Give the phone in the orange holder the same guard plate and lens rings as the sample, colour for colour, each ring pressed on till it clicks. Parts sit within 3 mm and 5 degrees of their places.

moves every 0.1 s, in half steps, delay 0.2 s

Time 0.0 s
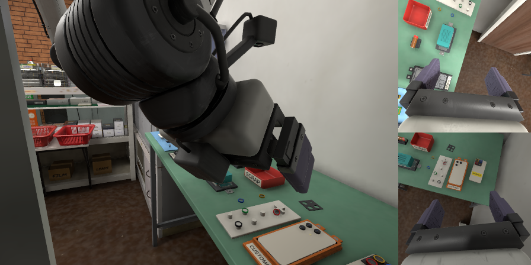C515 R518526306561566544570481431094e506440343 L480523438530578446415496447094e387487446

hold
B500500503
B498500510
B496500520
B494500530
B492500540
B491501549
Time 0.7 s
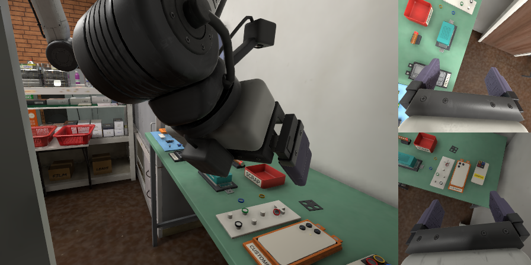C515 R520526310559566546572481434094e506440346 L476523441532578447418496444094e383487445

B489501557
B488501564
B486502570
B485504575
B484505579
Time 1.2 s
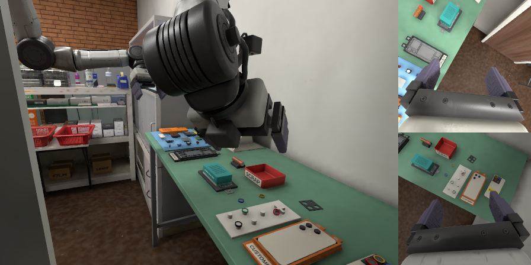C515 R522526334549566557584481450094e502440365 L453523453542578454431496428094e363487440

B484505581
B485506582
B485507581
B486508581
B487509578
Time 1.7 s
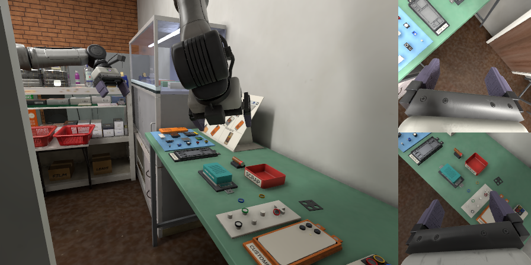C515 R513526374528566570596481479094e483440399 L410523464555578471457496410094e326487420

B488509574
B489509568
B491508561
B493507554
B495506546
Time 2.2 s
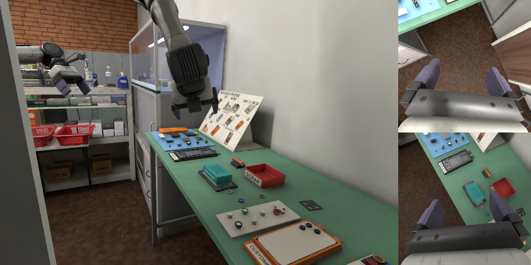C515 R498527402510566574598481503094e464440417 L375523465560578484480496402094e307487404

B496505537
B497504527
B498503516
B499501507
hold
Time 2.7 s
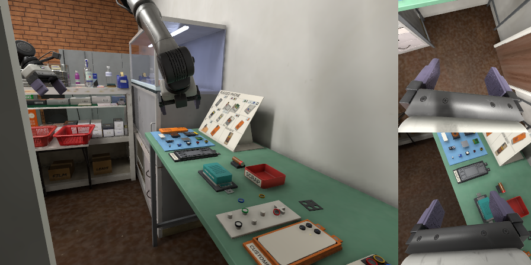C515 R485527418499566575597481517094e447440429 L355523462562578493495496400094e295487390

hold
hold
hold
R500490500
R502476499500500500464e489492506
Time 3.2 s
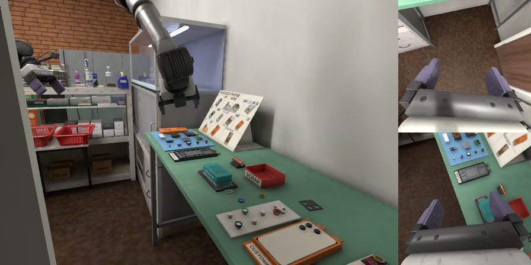C515 R485526418499566575597481518094e447440429 L355523462562578494495496400094e295487390

R510456497e480490509
R519440494e487482511
R539426490499500503500
R556420484
R569424480499498504500
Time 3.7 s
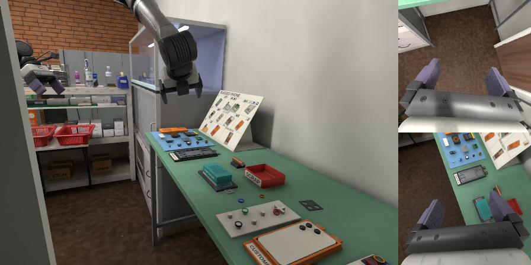C515 R489514416499567575597482518086e446436432 L355523462562578494495496400094e295487390

R576434475499498504500
R584442475497498505500e579472489
R588448474497498505500e585470483
R592452472499498504500e581480476
R591458471499498504500e573488472
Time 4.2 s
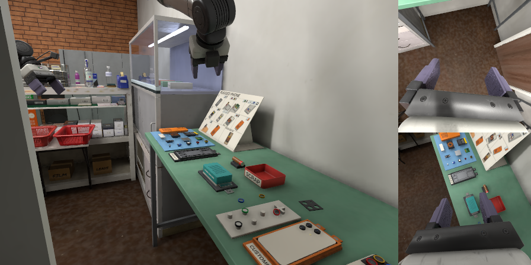C515 R510496410495568573597486519058e463429430 L355523462562578494495496400094e295488390

R591462471497500505500
R595464469497500505500e578480462
R598468471497498505500e588466455
R598470471e587458451
R597474469497500503500e579470445
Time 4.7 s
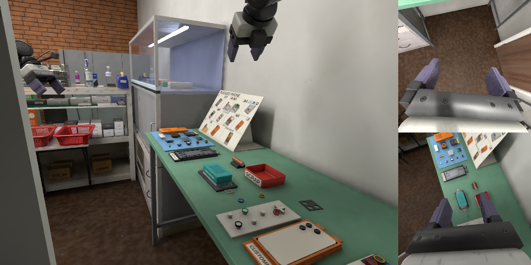C515 R535486402490569572597491521058e484424420 L355523462562578494495496400094e295487390

R597476469497500505500
R599480468497498505500
R599482468497498503500
R599484468497500503500
R598488471497500505500
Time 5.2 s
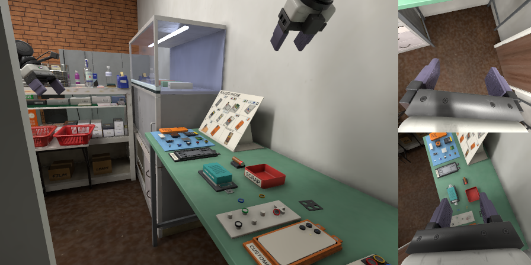C515 R561480394486570570597496523058e503420403 L355523462562578494495496400094e295487390

R588494474
R575500478499500503500
R550506486
R529508493
R512506498
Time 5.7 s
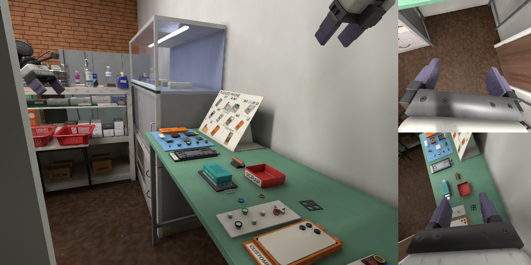C515 R581479387483571568597500524058e515420383 L355523462562578494495496400094e295487390

hold
hold
hold
R498502501 L500502500
R500506500e500508500 L500506500e500506500
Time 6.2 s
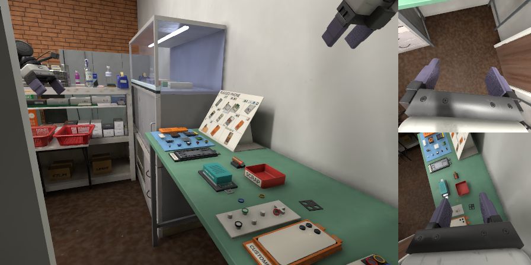C515 R584479386484571569597500524058e517421377 L355523462562578494495496400094e295487390

R500514500e500516500 L500512500e500514500
R500520500e500522500 L500520500e500522500
R500526500e500526500 L500524500e500526500
R500532500e500532500 L500532500e500532500
R500538500e500538500 L500538500e500538500
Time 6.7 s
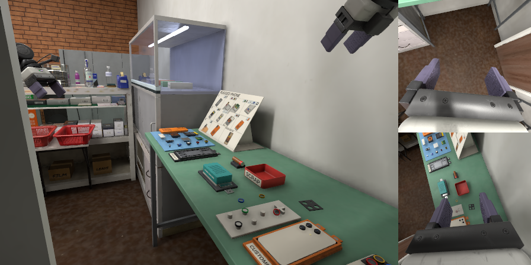C515 R584483386484571569597500523058e517424377 L355527462562578494495496400094e295490390

R500544500e501542497 L500544500e500542500
R500550500e501546496 L500550500e502544499
R500552500e500548494 L500552500e502544499
R500544500e499544498 L500546500e500542500
R500542500e500542500 L500542500e500542500
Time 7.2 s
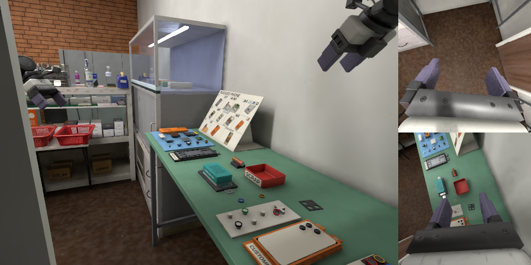C515 R584495387484571569597500524058e517434376 L355538462562578494495496400094e295500390

R500540500e500542500 L500540500e500542500
R500542500e500542500 L499540498e500542500
R500542500e500542500 L500542500e500542500
R500542500e499542498 L500544500e500542500
R500540500e500540500 L500540500e500540500
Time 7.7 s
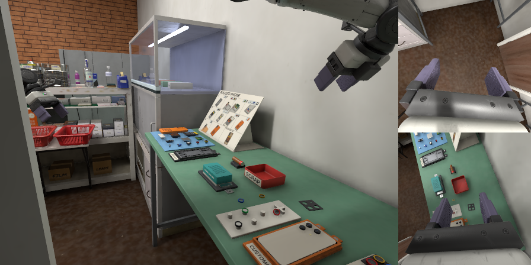C515 R584507387484571569597500523058e517448376 L355551462562578494495496400094e295513390

R500538500e500538500 L500538500e500540500
R500538500e500540500 L500538500e498540501
R500538500e500540500 L500538500e498540501
R500540500e500540500 L500538500e500540500
R500540500e500540500 L500540500e500542500
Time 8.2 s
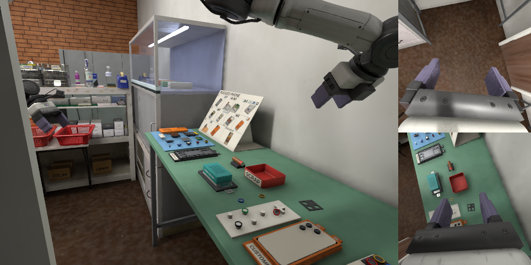C515 R584518386484571569597500523058e517459376 L355562462562578494495496400094e295524390

R500542500e499542498 L500544500e500542500
R500542500e499542498 L500544500e500542500
R500542500e500540500 L500540500e500542500
R500540500e500540500 L500540500e500542500
R500540500e500540500 L500540500e500542500
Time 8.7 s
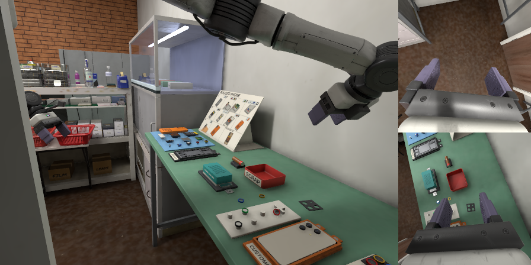C515 R584529387484571569597500523058e517470376 L355573462562578494495496400094e295535390

R500540500e500542500 L500540500e500542500
R500544500e499544498 L500542500e500542500
R500542500e499542498 L500542500e500542500
R500540500e500540500 L500542500e500542500
R500538500e501540502 L500540500e500542500
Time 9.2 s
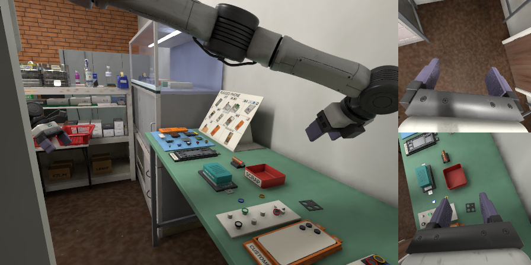C515 R584540387484571569597500523058e517481376 L355584462562578494495496400094e295546390

R500542500e500542500 L500542500e500542500
R500542500e500542500 L500540500e500542500
R499542498e500542500 L500540500e500542500
R500542500e500542500 L500542500e500542500
R500542500e500542500 L500542500e500542500
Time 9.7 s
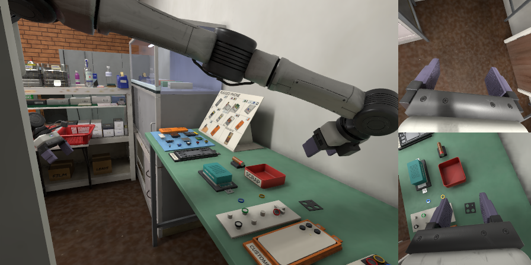C515 R584551386484571569597500523058e517492376 L355595462562578494495496400094e295557390

R500540500e500542500 L500542500e500542500
R500542500e500542500 L500542500e500542500
R500544500e499542498 L500544500e500542500
R500542500e499542498 L500542500e500542500
R500540500e500540500 L500540500e500542500
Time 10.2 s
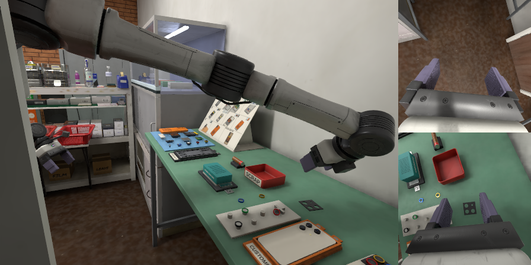C515 R584561387484571569597500523058e517501376 L355605462562578494495496400094e295566390

R500542500e500542500 L500540500e500542500
R500542500e500542500 L500542500e500542500
R500540500e500540500 L500542500e500542500
R500536500e501538502 L500538500e498542501
R500532500e499536504 L500530500e498542501
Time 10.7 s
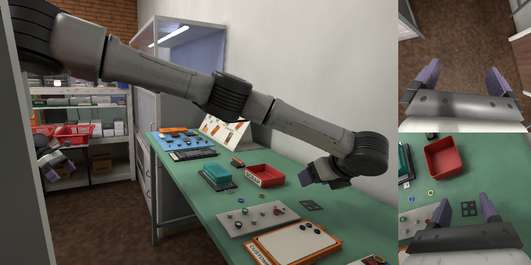C515 R584573386484571569597500523058e517514376 L355617462562578494495496400094e295580390

R500524500e499530504 L500524500e498534501
R500518500e501520502 L500518500e498522501
R500512500e500510500 L500512500e500510500
hold
hold
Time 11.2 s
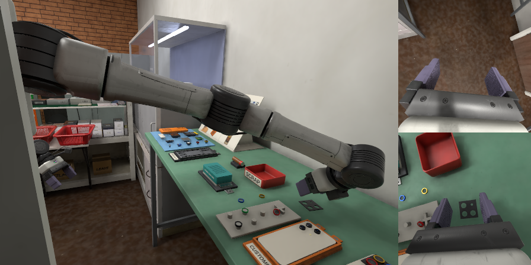C515 R584579386484571569597500523058e517521377 L355623462562578494495496400094e294587390

hold
R500506500
R502510499
R502520499
R501530497501502502500
R501534497
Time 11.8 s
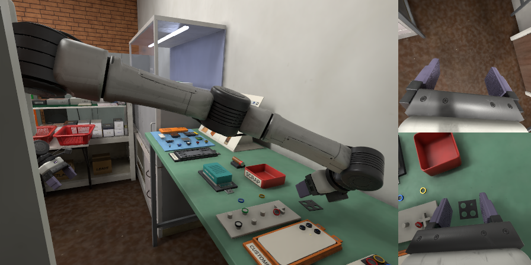C515 R584581386484571569597500523058e517522375 L355623462562578494495496400094e295587390

R501532497
R500524500
R500516500
R500514500497500499479
hold
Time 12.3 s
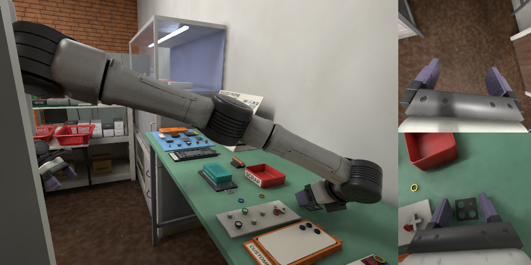C515 R584587386483570570597500523057e517526371 L355623462562578494495496400094e295587390

hold
hold
hold
hold
hold
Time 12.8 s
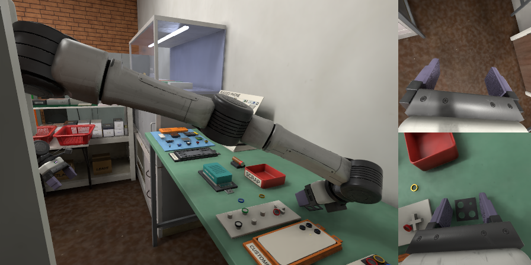C515 R585587386484570570597500523053e517526371 L355623462562578494495496400094e295587390

hold
hold
hold
R496498499498502501500
R499482498500506500500
R499470498500514500500
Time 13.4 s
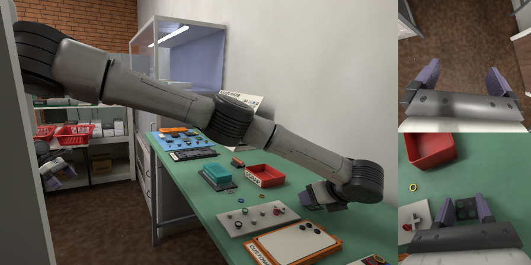C515 R585587386484570569597500522045e517526371 L355623462562578494495496400094e295587390

R500466494498524501500
R498472492496532501500
R496480489494536500500
R496486487492536501500
R496488487490536501500
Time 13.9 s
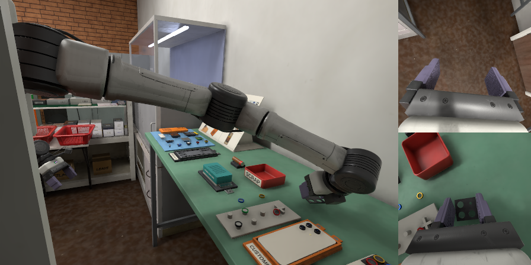C515 R584580384500572569600500499045e515518384 L355623462562578494495496400094e295587390

R498490488486536502500
R499492490484536503500
R498494488485536505500
R498496486485534505500
R498496486485534507500 L500500500
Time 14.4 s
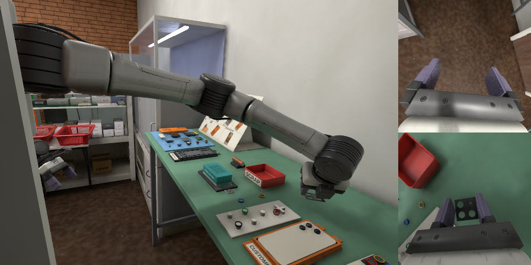C515 R583577381520580557594501466045e509514396 L355623462562578494495496400094e295587390

R498498488485534507500
R498498486486534509500
R498498486486534509500
R498498486489536510500
R498498486489536510500
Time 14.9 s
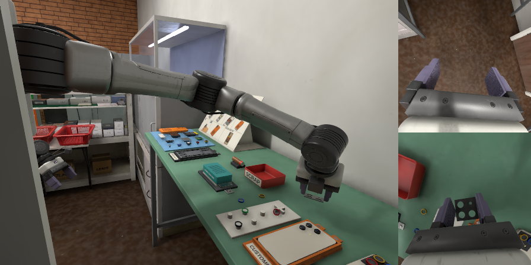C515 R583576377529588538579500438045e505512403 L355623462562578494495496400094e295587390

R497500484490536509500
R496500482490536509500
R496500480492536509500
R496498482496536508500
R494498483497538505500
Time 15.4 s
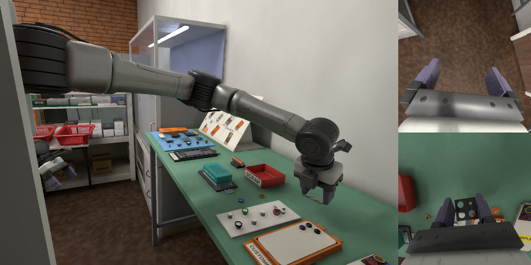C515 R582576372531593520554500416045e502511407 L355623462562578494495496400094e295587390

R494500481499538503500
R494500481500538500500
R494500481500538500500
R494498481501538496500
R494500481500538494500
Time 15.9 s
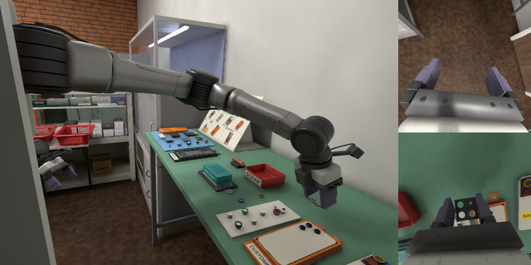C515 R580575367533594508521500402045e500510409 L355623462562578494495496400094e295587390

R492500482499538492500
R491500480501536489500
R489498480500536485500
R490500482498536486500
R491500484495536485500
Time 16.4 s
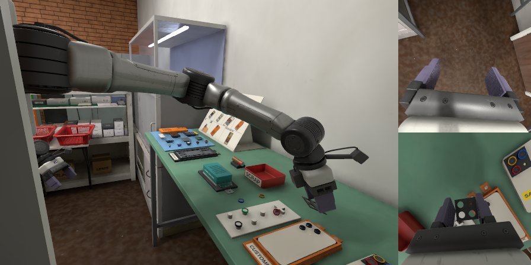C515 R579575362541591497490501400045e498510412 L355623462562578494495496400094e295587390

R490500482495534485500
R490500482495534485500
R490500482493534485500
R491502484491534486500
R489502485491536486500
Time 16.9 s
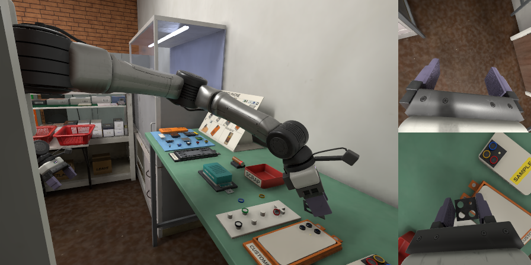C515 R576575358550584478459501409045e492512416 L355623462562578494495496400094e295587390

R489502485491536486500
R489502485490536489500
R489504485491536490500
R489506485491536492500
R489508485494538494500
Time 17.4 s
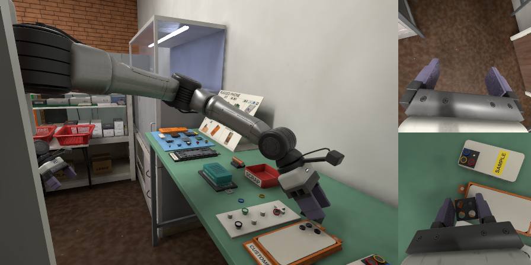C515 R573576353547575453430500429045e487516420 L355623462562578494495496400094e295587390

R489510485494538494500
R489512485494534496500
R489514487497530499500
R493514492499522498500
R498514494500512500500
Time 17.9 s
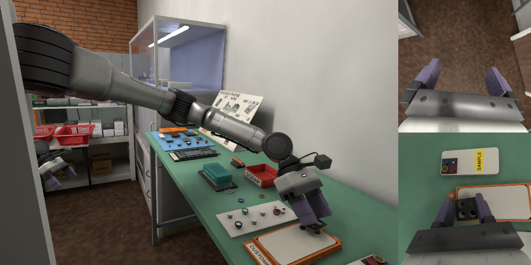C515 R570579350533570436411500454045e485528418 L355623462562578494495496400094e295587390

R499510498500506500500
hold
hold
hold
hold
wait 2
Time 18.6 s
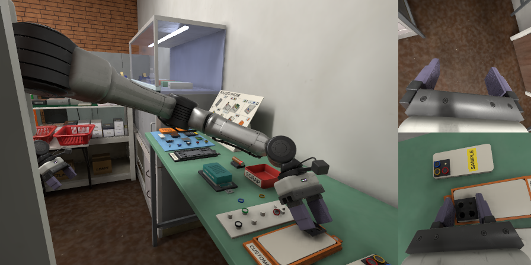C515 R569581349529570434408500460045e485530416 L355623462562578494495496400094e295587390

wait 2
R499502503
R499504503
hold
R500504500
R500506500
R500508500
R500508500
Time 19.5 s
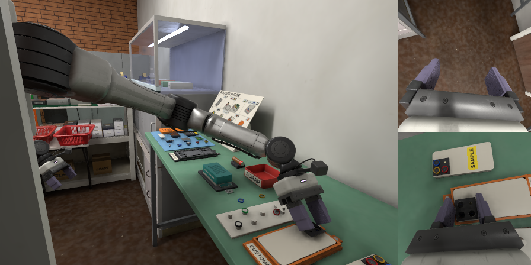C515 R569582349529570434408500460045e485531416 L355623462562578494495496400094e295587390

R500508500
hold
hold
R500504500502500499510
R500504500502500499509
hold
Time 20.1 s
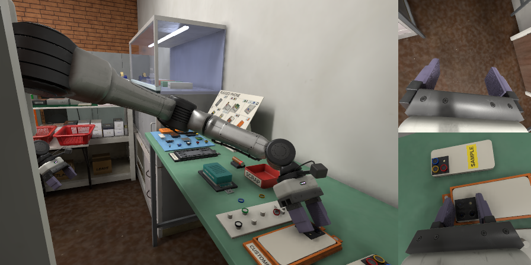C515 R569583349529570434408500460045e485532416 L355623462562578494495496400094e295587390

hold
hold
R497504499
R496500499
R496494499
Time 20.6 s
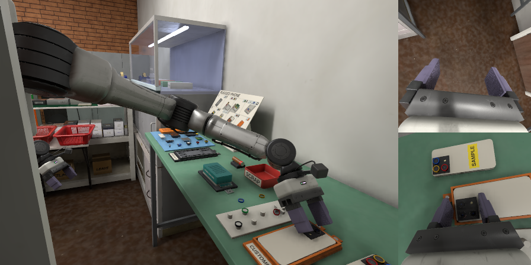C515 R570583349529570435408501460053e485531416 L355623462562578494495496400094e295587390

R498486501
R501480502501502502500
R497476505503508503470
R492474509506514504500
R487478513511522507500
